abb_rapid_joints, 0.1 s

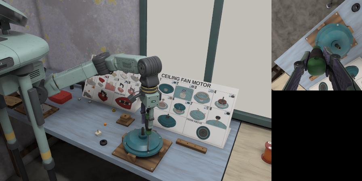R joints 44 108 81 71 75 104 101, 310 -583 1006, 0 1 -100, 64 77 0, 31. Torso joints 619. Base. Camera -385 -944 1569, 76 46 -47, 51 -86 -2
MoveAbsJ [44.2,108.4,81.2,70.8,74.9,104.2,101.3], vmax, fine, tool0;
g_MoveTo 30.8;
Set_torso [619.1];
Set_base [0.0,0.0,0.0];

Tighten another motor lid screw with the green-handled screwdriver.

MoveAbsJ [43.8,110.0,83.2,71.1,72.8,102.5,70.8], vmax, fine, tool0;
g_MoveTo 21.9;
